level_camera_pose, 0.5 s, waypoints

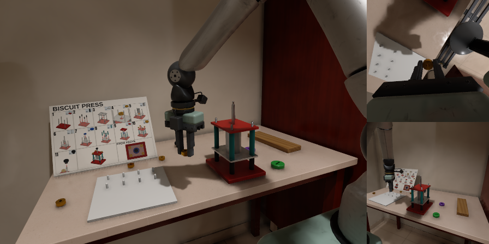R -8 240 597, -1 100 1, 78 1 -62, 26. Base. Camera 387, -1 24 97, 100 6 0
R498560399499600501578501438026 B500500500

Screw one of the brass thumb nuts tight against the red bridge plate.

R522545412499600500600501503000
